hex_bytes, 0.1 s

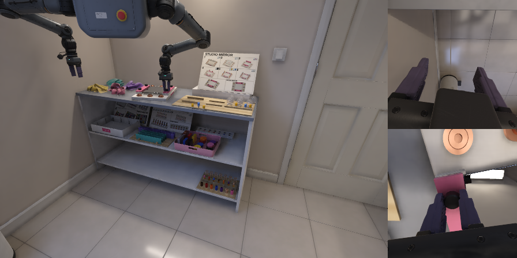R -206 356 1438, 0 100 0, -99 0 16, 25. L -851 248 1394, 0 100 0, 86 0 -52, 76. Base. Camera 1239, 0 44 90, 100 -1 0

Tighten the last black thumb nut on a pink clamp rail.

8008008008008008009428008008008008008002FD800800800
